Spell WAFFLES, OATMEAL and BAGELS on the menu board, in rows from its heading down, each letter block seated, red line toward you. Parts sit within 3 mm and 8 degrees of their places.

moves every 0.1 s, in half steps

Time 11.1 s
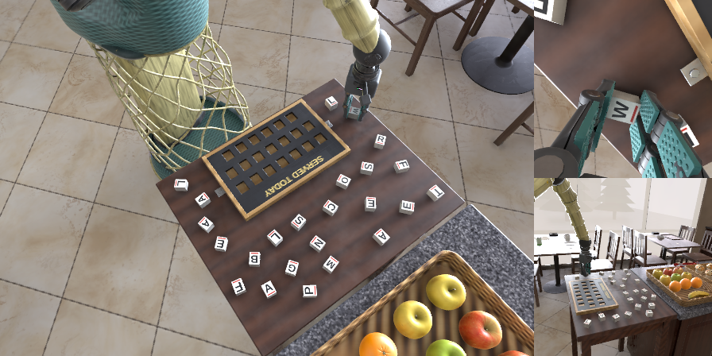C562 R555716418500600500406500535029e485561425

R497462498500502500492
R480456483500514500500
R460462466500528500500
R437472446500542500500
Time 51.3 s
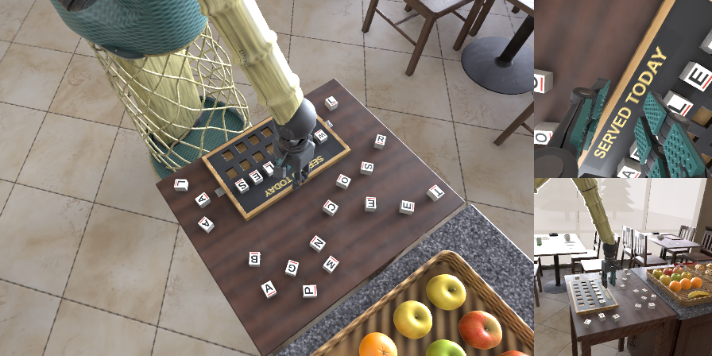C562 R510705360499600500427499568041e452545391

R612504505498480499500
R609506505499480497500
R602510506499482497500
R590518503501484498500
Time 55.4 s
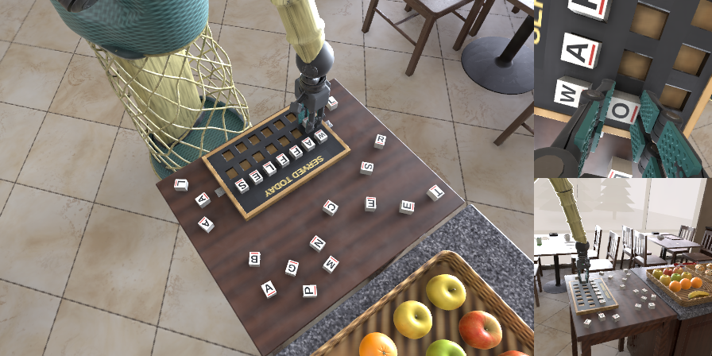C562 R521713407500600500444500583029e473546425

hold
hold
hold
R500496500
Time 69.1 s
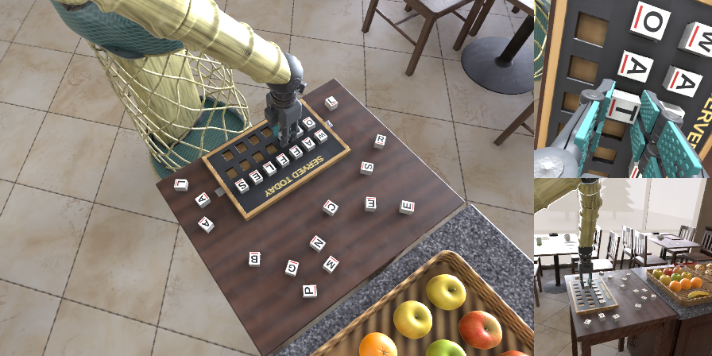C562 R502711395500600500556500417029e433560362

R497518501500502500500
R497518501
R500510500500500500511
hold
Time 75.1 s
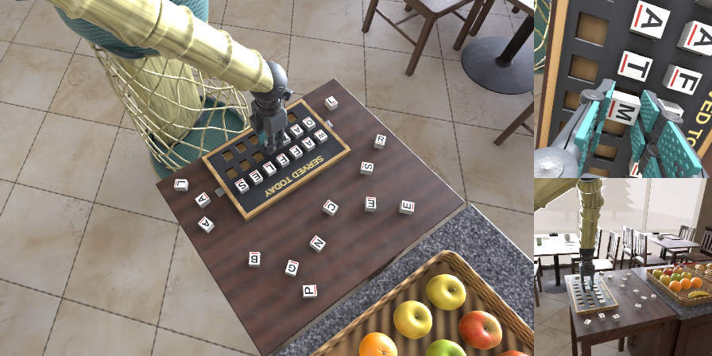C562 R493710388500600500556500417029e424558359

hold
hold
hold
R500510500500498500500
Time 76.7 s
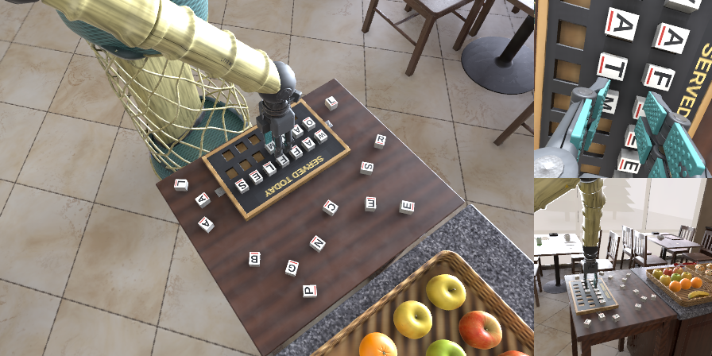C562 R500707384500600500550500413041e424559358

R589486437500530500500e527524493
R600488432500532500500e540532496
R604494429500534500500e547536500
R605498428498534499500e555538503
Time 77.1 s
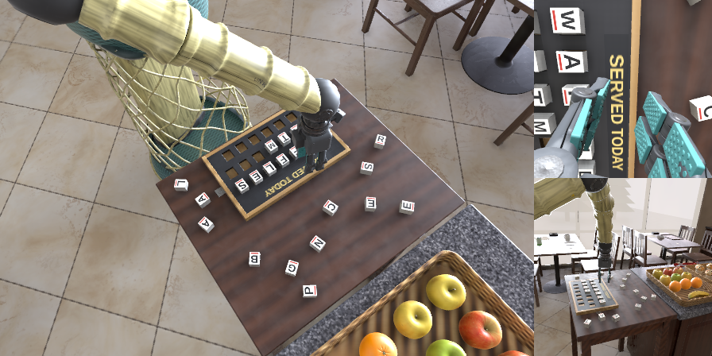C562 R522705369499600501527501404041e431566357

R605500428498536499500e558542505
R605502428499536497500e563548508
R604508429499534497500e567554510
R596514434498530499500e565556512
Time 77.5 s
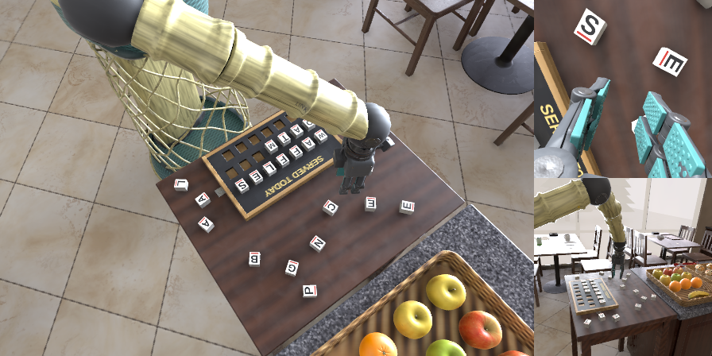C562 R544706353499600501502501400041e445577358

R585520441498528499500e561558511
R564526457497522498500e549550511
R543528472497514498500
R520520486
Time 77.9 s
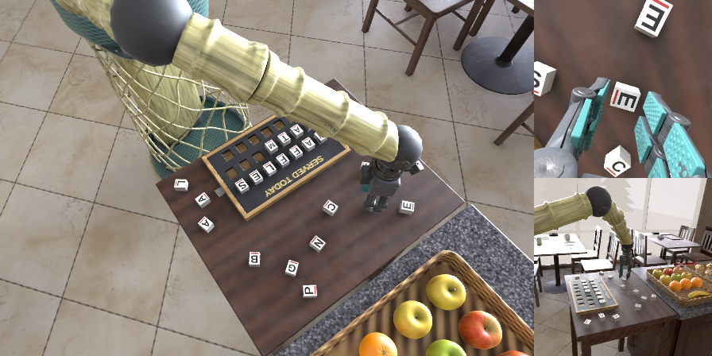C562 R556710345499600501488500401041e456588360

R505506496498502499500
R499500502
hold
hold
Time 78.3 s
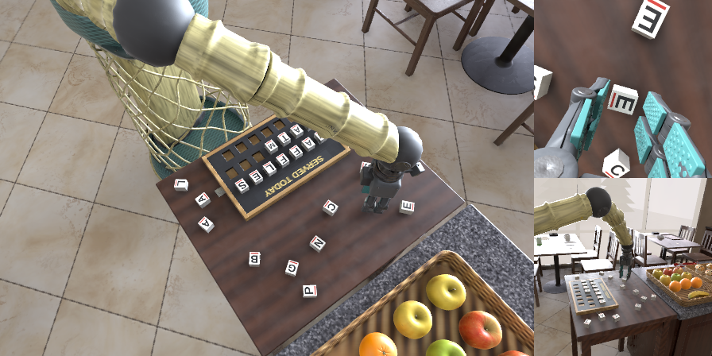C562 R556711344500600500487500401041e457589360

hold
R502512501
R502524501
R502526501
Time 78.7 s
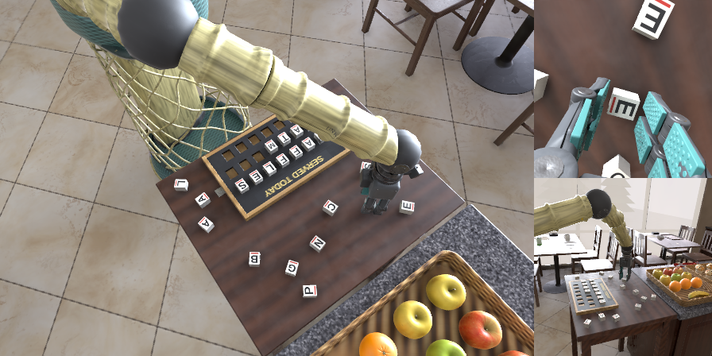C562 R557715345499600500487500401041e458591361

R500516500501500498482
R499508502
hold
hold
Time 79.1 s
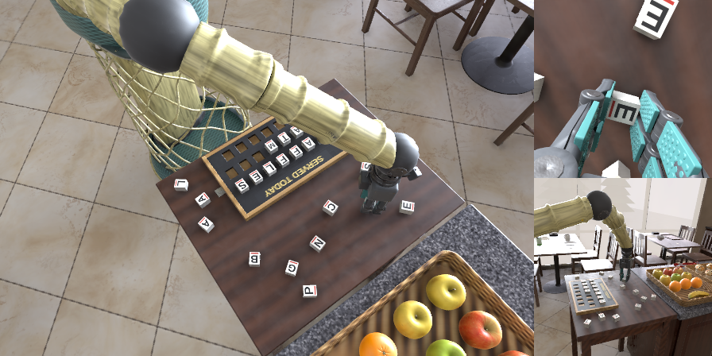C562 R557716345500600500487500401029e458592360

R500496500
R500480500500500500491
R496460502
R478448513500494500500
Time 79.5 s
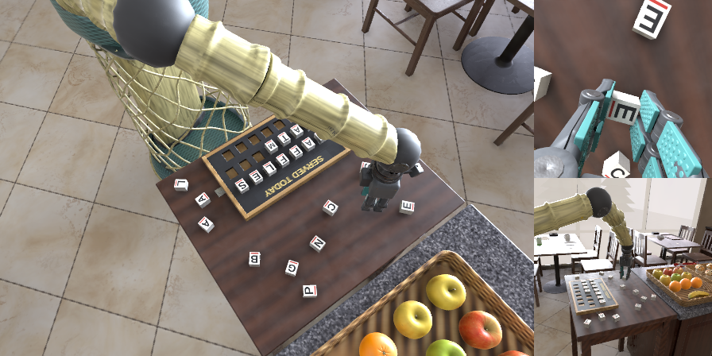C562 R556711345500600500488500401029e456589360

R457446525499486502500e456446492
R432456536499480502500e440440487
R413468543500476500500e429440485
R404482550502474501500e427444486
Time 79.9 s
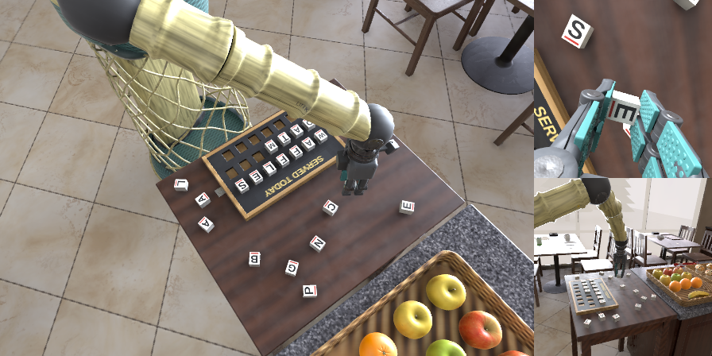C562 R540703353501600499504499400029e444576358

R398488553501470503500e428450487
R398494553501470503500e431458486
R397498555502470501500e432462489
R397500555502472501500e435466491
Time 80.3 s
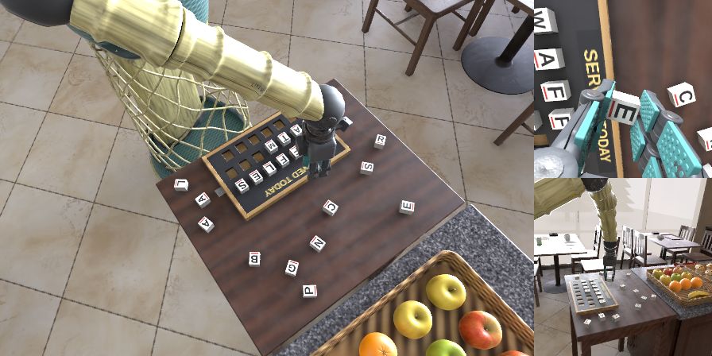C562 R518702365501600500526499403029e429566356

R397504555501470503500e439470493
R397506555501470503500e443474494
R400510554501472503500e447476496
R408512547501474503500e455482496
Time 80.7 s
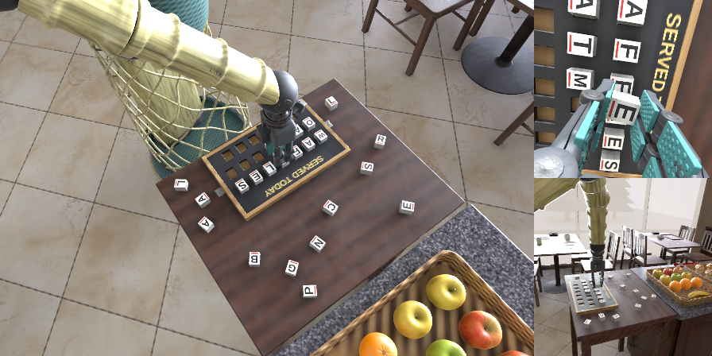C562 R496703376501600500546499411029e417559355

R418516544501476503500e466488498
R438518533502482501500
R459522522502488501500
R481526512
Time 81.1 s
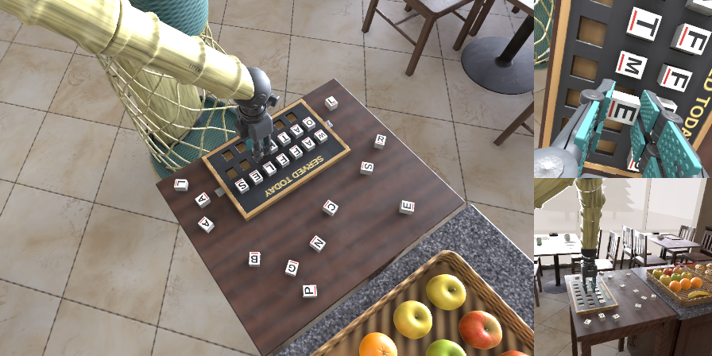C562 R484707382500600500556500417029e411557355

R495528504499498502500
R502518501
hold
hold
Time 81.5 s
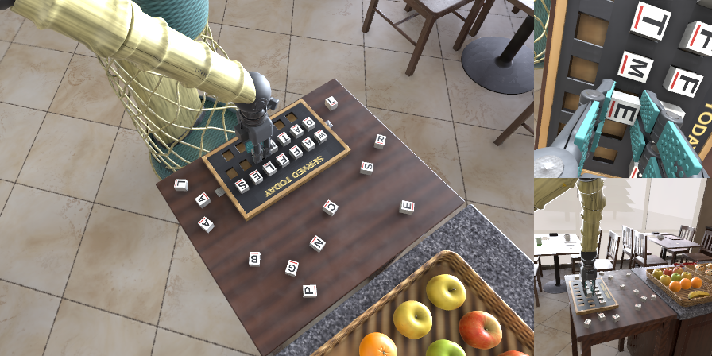C562 R484710382500600500556500417029e415559355

R498508499
R500518500e509512494
R502518501
R500510500500500500511
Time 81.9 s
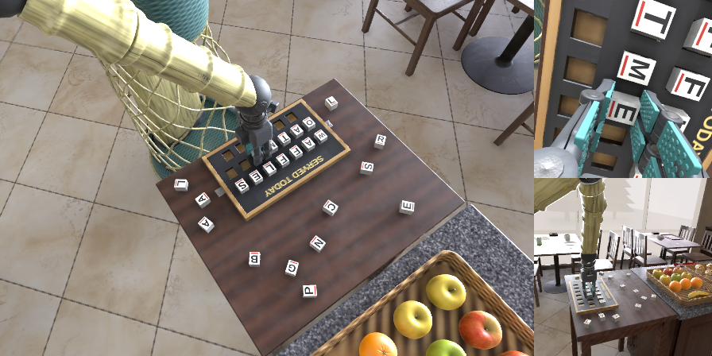C562 R484713382500600500556500417029e416560354

R499504502
hold
hold
R500496500
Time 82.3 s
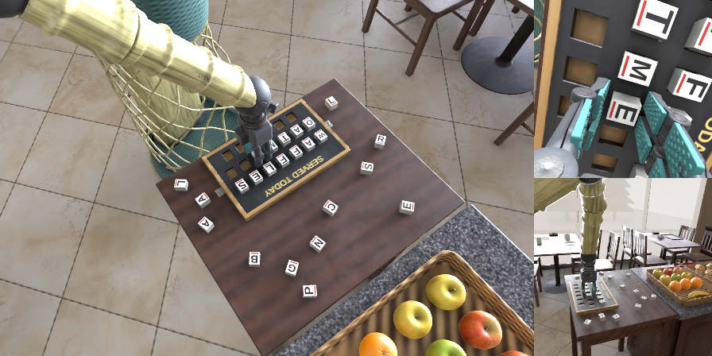C562 R484714382500600500556500417041e417561354

R500480500
R498464496
R486464480500498500500
R471476459500494500500e431500482
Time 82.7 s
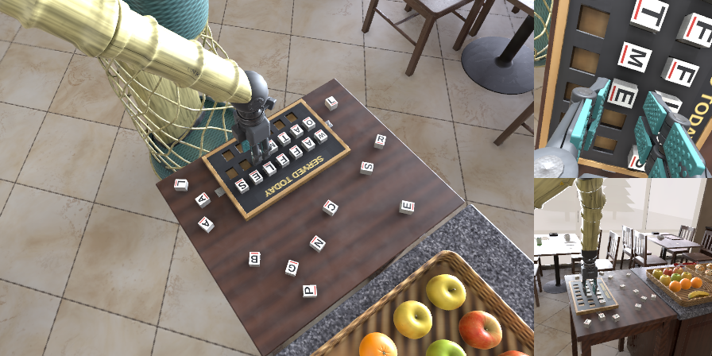C562 R482707379500600500557500418041e411558354

R453484434500490500500e410512471
R441488415500486500500e393516468
R435490407500484500500e388520472
R433496406500484500500e391526476
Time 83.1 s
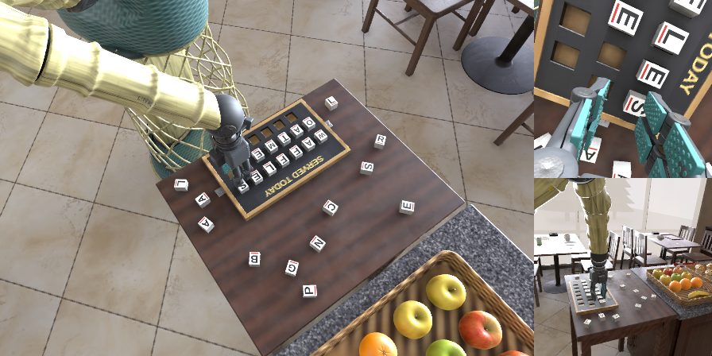C562 R469705361501600501566500425041e389561348

R432500403499484502500e398532480
R432504403497484501500e404536484
R438510409497486501500e417536487
R445516420499486502500e435534488
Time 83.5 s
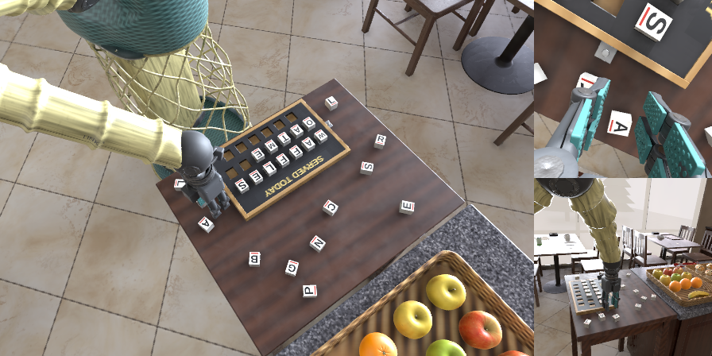C562 R457706343501600501573500432041e366569343

R459524440499490502500e461528491
R474528461497494501500e484522492
R488520481e498512496
Re503502499
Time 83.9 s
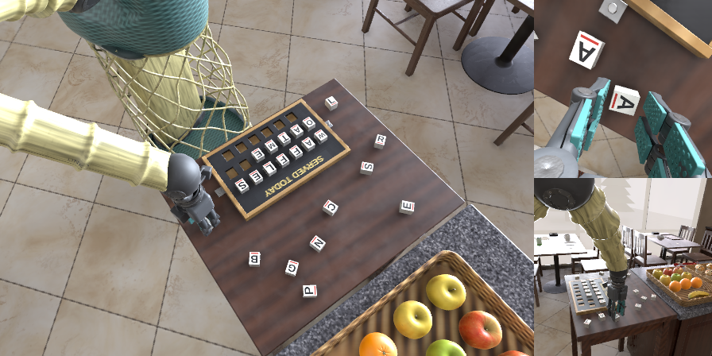C562 R451712333501600500577500436041e360575342

hold
hold
hold
hold
R502512501
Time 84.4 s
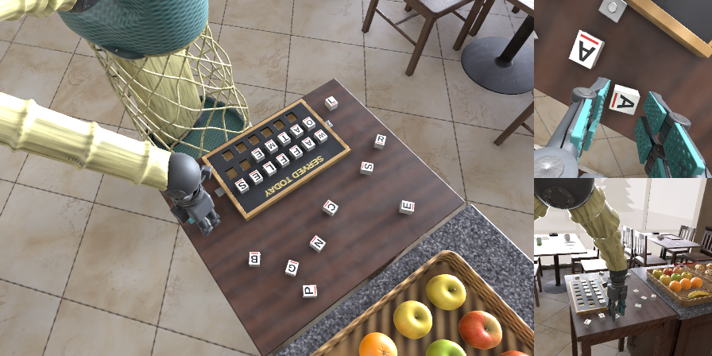C562 R451711333501600500577500436041e360574342

R504524500500498500500
R504524500
R500516500500500500482
R499506502
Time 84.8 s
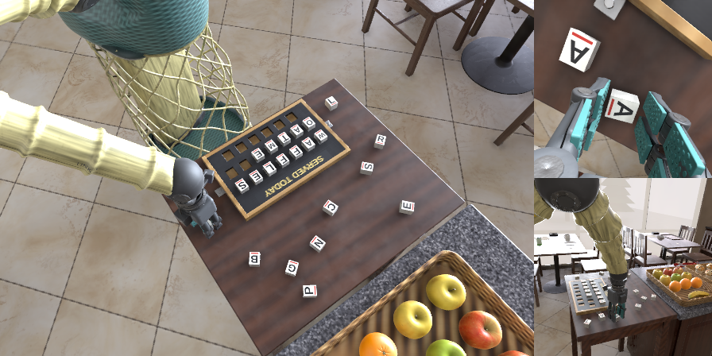C562 R451716333500600500577500436038e364576340

hold
hold
R502496501
R500480500500500500491e488496504
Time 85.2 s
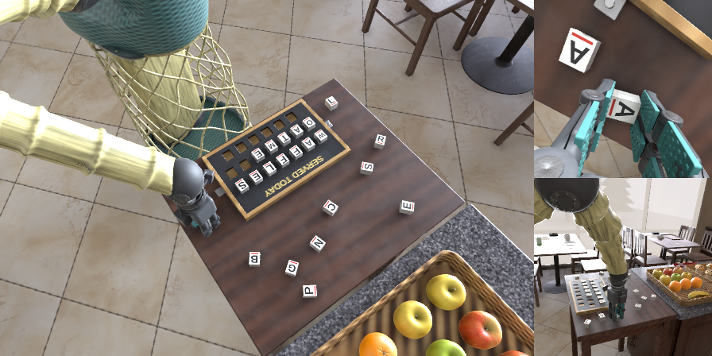C562 R451716333500600500577500436029e364576341

R501460505e480486509
R512448526500504500500e493474515
R528448550499510502500e517462518
R543458575501514503500e546456516
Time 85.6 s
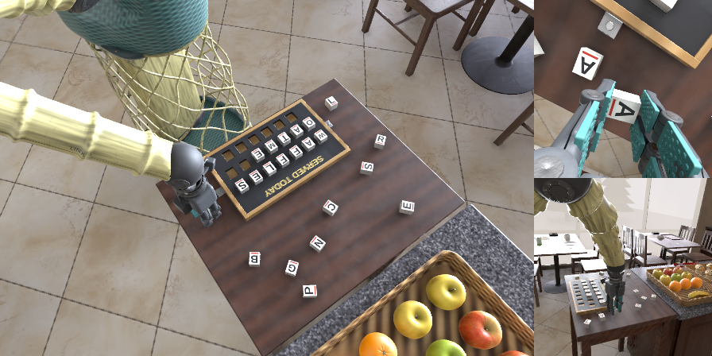C562 R454706339501600500575499433029e363571343

R555472594502516501500e570454516
R562486606500520500500e590456517
R560498609500520500500e600464521
R556508601501518498500e600472521
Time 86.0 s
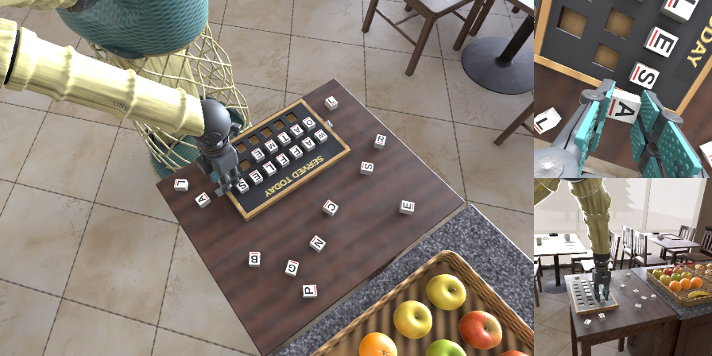C562 R466703360499600499565500424029e382561348

R552514592503516499500e598480520
R540518569503514499500e582490515
R527524544501510498500e560500508
R512528523
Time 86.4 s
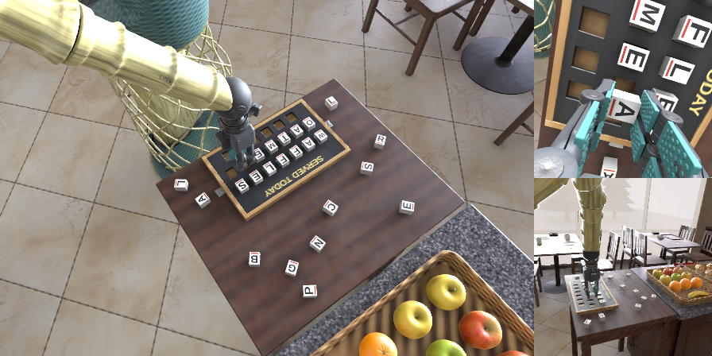C562 R475707375499600499556500417029e400558352

R505528508
R502518501
hold
hold
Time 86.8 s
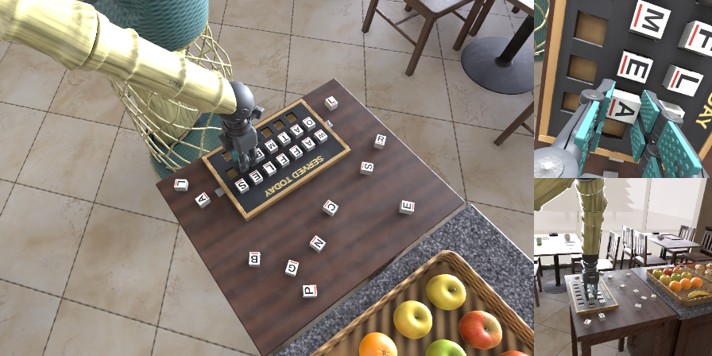C562 R475711376500600500556500417029e404559351

R499498502
R499500502
R498510499
R497518501
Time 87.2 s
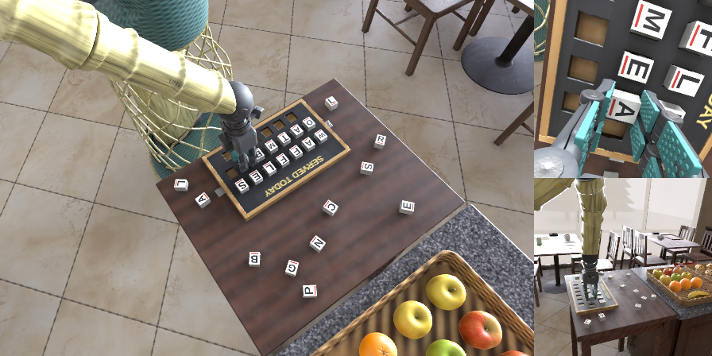C562 R475711376500600500556500417029e405559351

R499516502
R500510500500500500511
hold
hold
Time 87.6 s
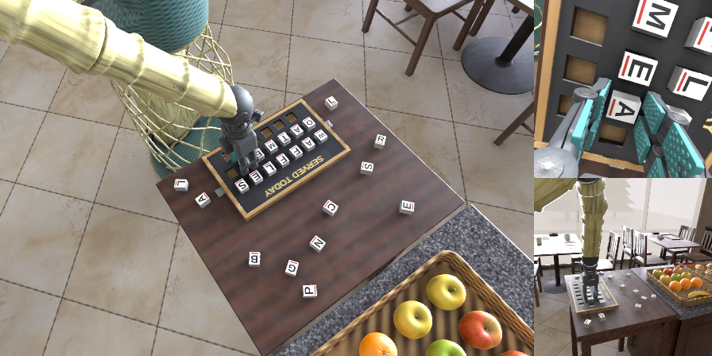C562 R475714376500600500556500417039e406561351

hold
R500496500
R499480502
R496462500500496500500
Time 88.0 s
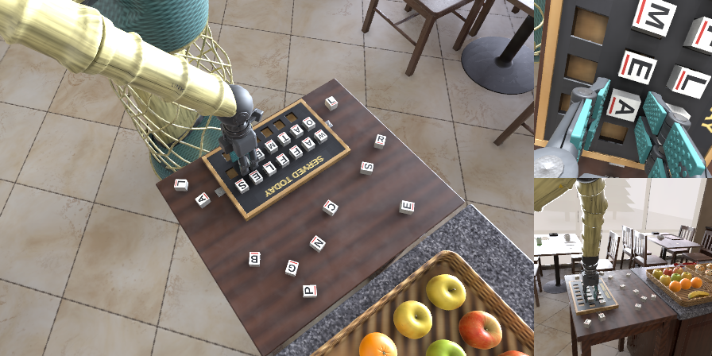C562 R475712376500600500556500417041e405559351

R475464494500486500500e442492495
R452476487500472500500
R424486475500456500500
R406488469500444500500e375514483
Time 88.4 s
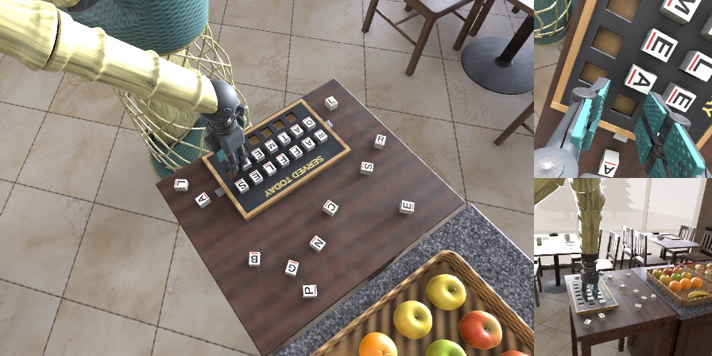C562 R465706373501600500572500430041e388558350

R393492468499436502500e359522485
R390500469499434502500e360526495
R398510468499438502500e375528502
R410516471499444502500e396526505
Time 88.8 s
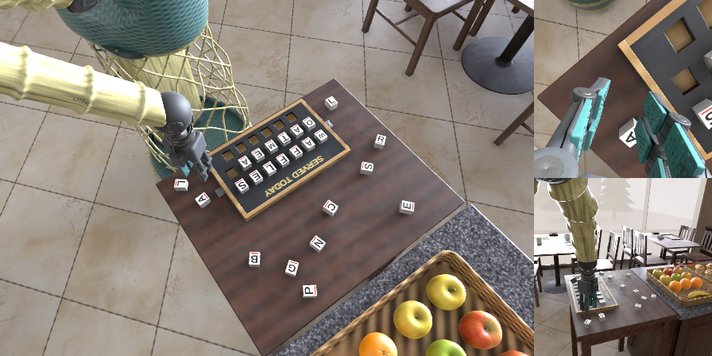C562 R443706366501600500596499471041e358564348

R431524479500458504500e433522502
R454528486498472503500
R477520491
R494506499499496502500
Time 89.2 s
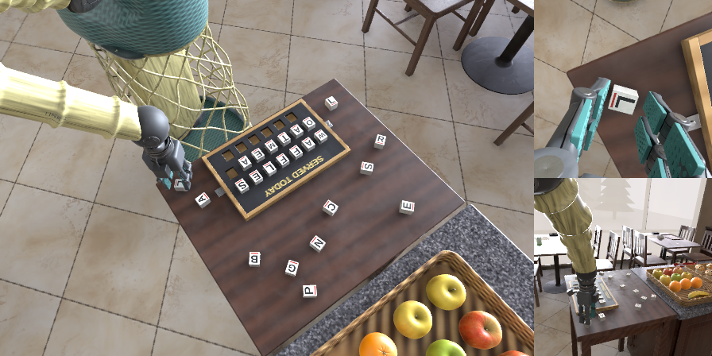C562 R432711362501600500600499493041e348568348

hold
hold
hold
hold
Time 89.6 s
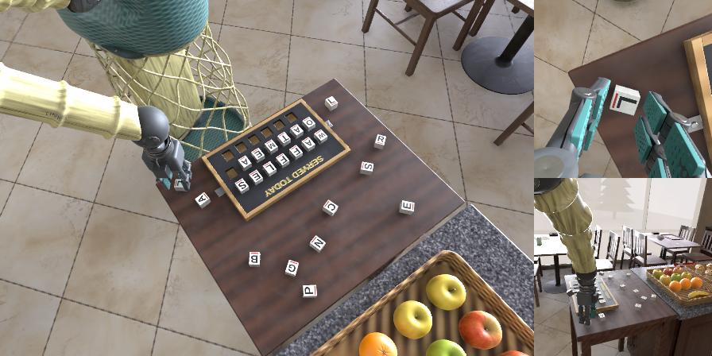C562 R432711362500600500600500494041e348568348

R503512499
R504526500
R504526500
R502516501500500500482
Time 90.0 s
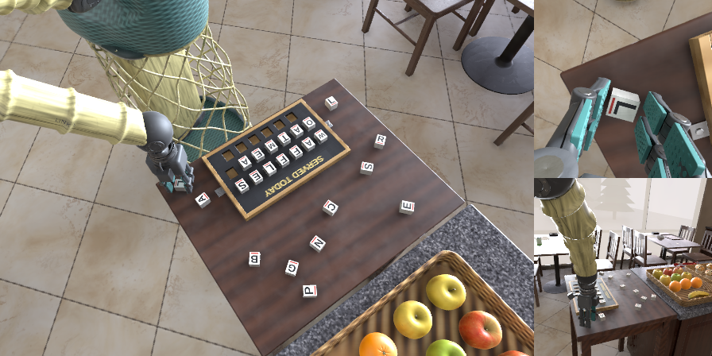C562 R432716362500600500600500494040e351570346

R499506502e498510496
hold
hold
R502496501
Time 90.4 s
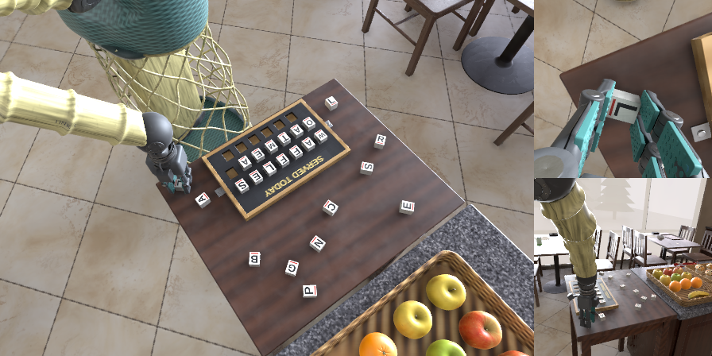C562 R432716362500600500600500494029e351571345

R502480501500500500491
R505460503500504500500
R525448508500520500500e502472515
R553448513500540500500e533472508
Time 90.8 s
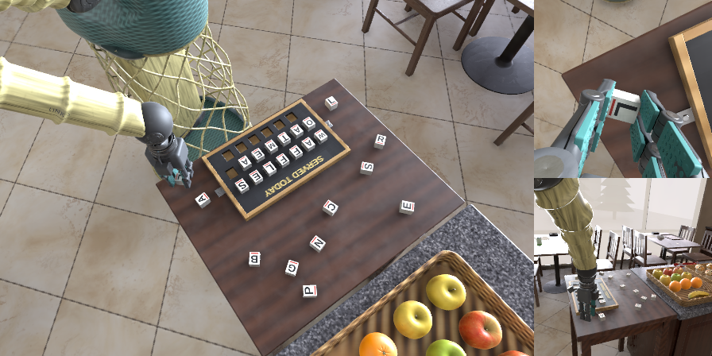C562 R436707363500600500599500483029e350567348

R586462517500562500500e579468501
R604478521500578500500e615468499
R607494525501580498500e630472502
R598506524501574498500e626480504
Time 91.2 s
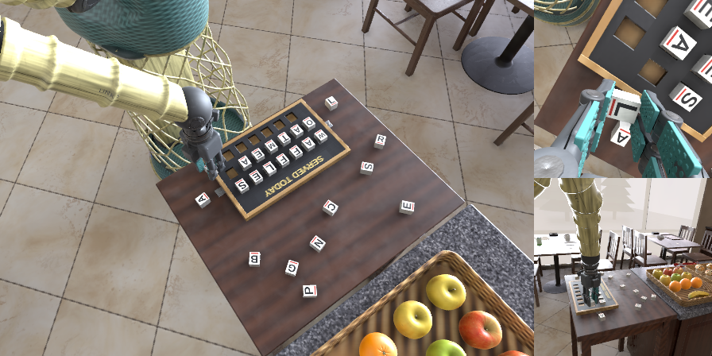C562 R457704368499600500575500434029e373559349

R575516519501558498500e601494503
R551522512502538497500
R525526506500520496500
R506528501
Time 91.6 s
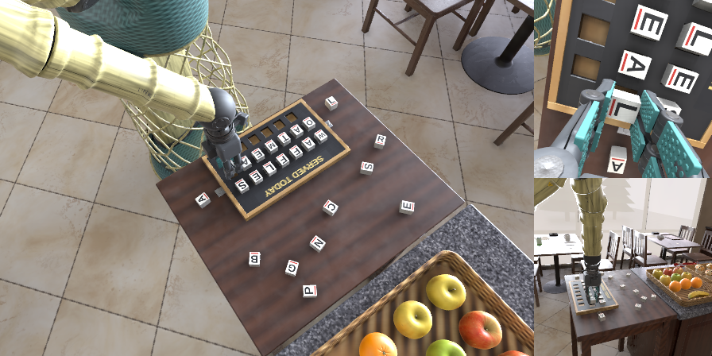C562 R466708370500600500556500417029e391559349

R500518500
hold
hold
hold
R497502501
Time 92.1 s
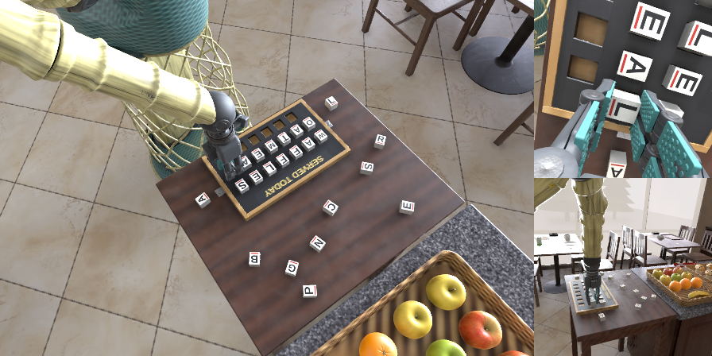C562 R466710370500600500556500417029e392560349

R497504501
R497510501
R499514502
R502514501
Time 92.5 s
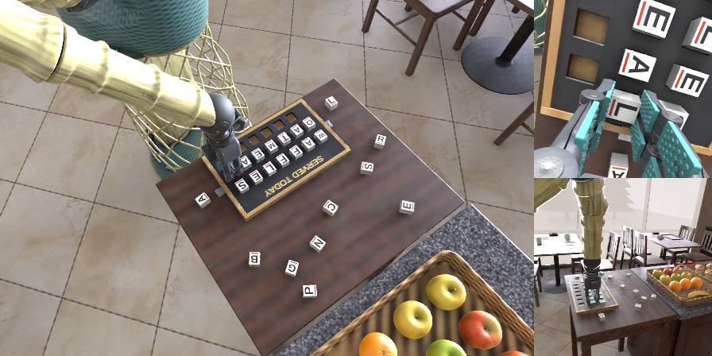C562 R466712370500600500556500417029e394561349

R502510501500498500511
R500504500
R499500502500500500500
hold
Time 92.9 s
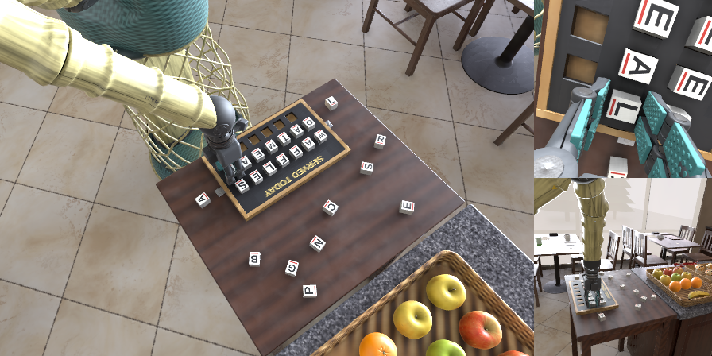C562 R466714370500600500557500418041e395561348

R502496501
R500480500e481494500
R500462496500502500500e467488504
R506464475500508500500e468492502
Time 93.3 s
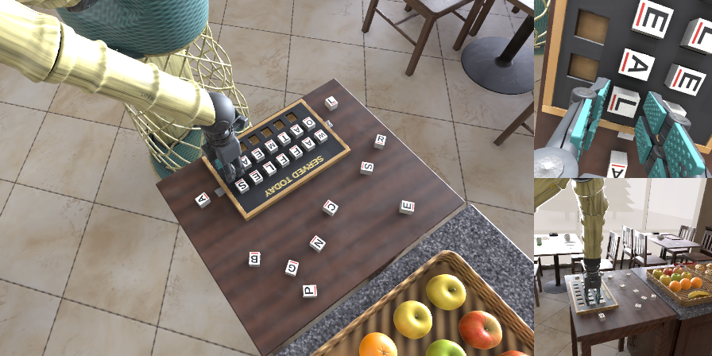C562 R466711370500600500556500417041e391560349

R514476450500516500500e474504496
R525484419500524500500e479514492
R529488398500532500500e484520488
R531492388500536500500e493524484
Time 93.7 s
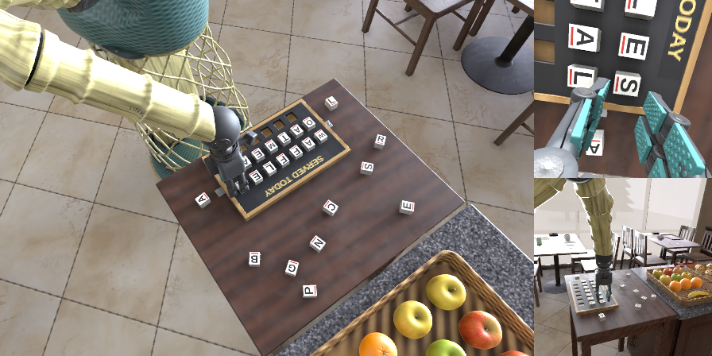C562 R470706354500600500541500409041e386562347

R532494381499538502500e505526484
R532500381499536502500e515530483
R534504382498536499500e522532483
R531512390498534499500e528532484
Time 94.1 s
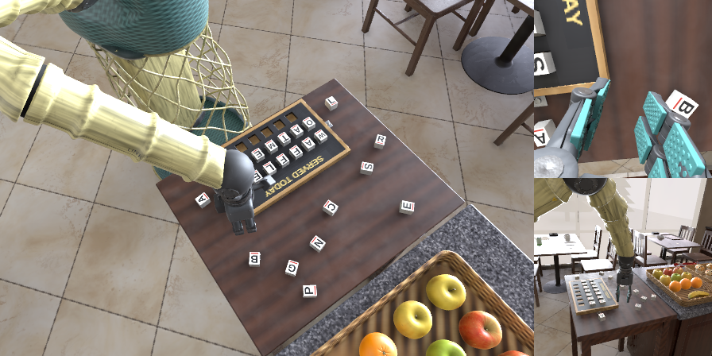C562 R476705331499600501518501402041e388569343

R527518404498530499500e533534485
R521524431498522499500e529532487
R515528453498516499500e525526489
R506520478e515514495
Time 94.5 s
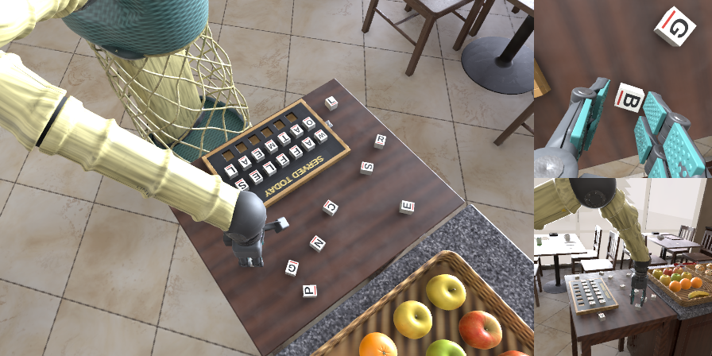C562 R482711311500600501497501400041e394576340

Re505502499
R501498503
hold
hold
